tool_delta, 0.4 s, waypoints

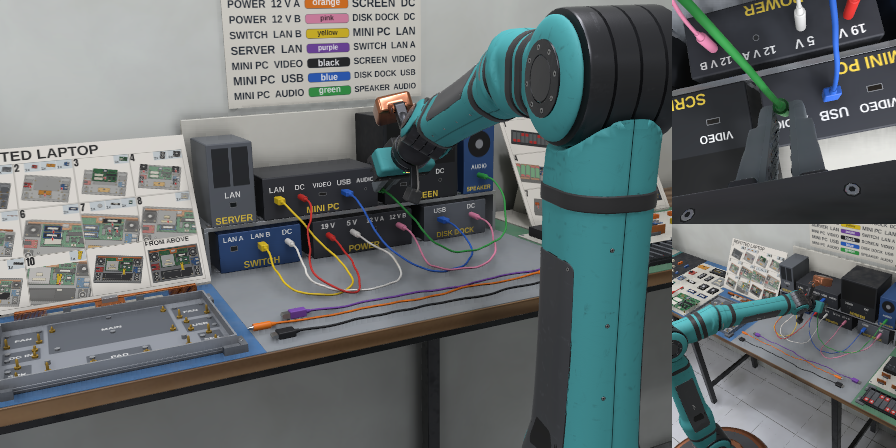R 81 258 1339, -33 56 76, -92 0 -40, 10. Camera 415, -1 24 97, 100 4 0

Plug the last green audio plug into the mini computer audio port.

R491499532501500500490
